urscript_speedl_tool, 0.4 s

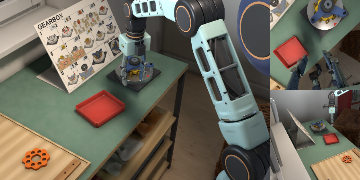R 22 773 1020, 0 100 0, 89 0 46, 60. Base. Camera 903, 2 63 77, 100 -4 0

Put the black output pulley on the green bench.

speedl(in_tool([0.000, 0.000, 0.000, 0.00, 0.00, 0.00]), a=5)
rq_move(145)
set_base([0.223, -0.153, 0.000])
